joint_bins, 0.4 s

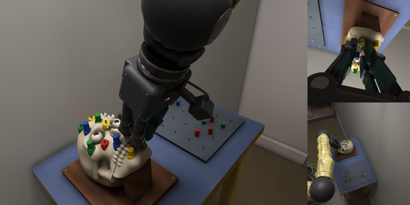R joints 135 19 72 130 -84 -65 97, 511 108 166, 41 9 -91, -21 98 0, 16. Torso joints 461. Camera 240 244 414, 71 -46 -54, -57 -82 -5

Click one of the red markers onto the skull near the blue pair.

129 130 132 127 132 125 124 37 128
